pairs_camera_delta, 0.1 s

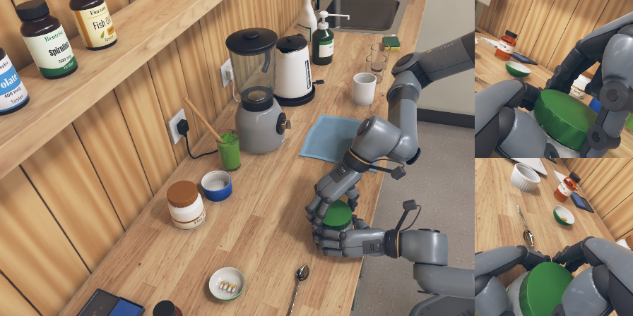R 237 137 926, 11 75 65, -92 32 -21, 87, tips 17 -1 124, 29 107 123, 6 98 125, -13 40 66. L 238 169 951, -43 -18 89, 89 -26 37, 87, tips 19 11 123, 28 -93 125, 6 -93 126, -16 -90 121. Camera 1721, -11 -75 -65

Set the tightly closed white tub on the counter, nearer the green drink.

R: position x=+0 y=+0 z=+0 grip=-17 thumb thumb_x=+0 thumb_y=+14 thumb_z=+1 index index_x=-1 index_y=-12 index_z=+3 middle middle_x=+0 middle_y=-7 middle_z=+0 ring ring_x=+0 ring_y=+0 ring_z=+0 | L: position x=+0 y=+1 z=+1 rotation rx=-0.1 ry=+0.2 rz=-0.2 grip=-15 thumb thumb_x=+0 thumb_y=-43 thumb_z=+3 index index_x=-2 index_y=+24 index_z=-1 middle middle_x=+0 middle_y=+27 middle_z=-5 ring ring_x=+0 ring_y=+7 ring_z=+0
